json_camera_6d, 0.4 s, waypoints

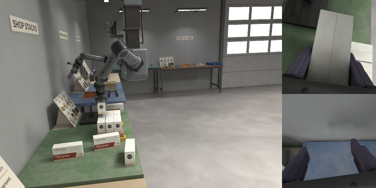R -809 -187 2418, -56 83 1, -29 -20 93, 80. L -323 73 1775, -5 63 78, 99 -7 12, 62. Base. Camera 688, -4 -97 -22
{"right": {"position": [-0.809, -0.187, 2.418], "rotation": [-0.775, -0.521, -0.358, -0.293, -0.205, 0.934], "gripper": 0.080}, "left": {"position": [-0.323, 0.073, 1.775], "rotation": [-0.133, -0.776, 0.617, 0.990, -0.071, 0.125], "gripper": 0.062}, "base": [0.000, 0.000, 0.000]}

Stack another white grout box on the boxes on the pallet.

{"right": {"position": [-0.809, -0.186, 2.418], "rotation": [-0.775, -0.521, -0.358, -0.293, -0.205, 0.934], "gripper": 0.080}, "left": {"position": [-0.324, 0.076, 1.774], "rotation": [-0.133, -0.775, 0.618, 0.990, -0.070, 0.125], "gripper": 0.049}, "base": [0.000, 0.000, 0.000]}
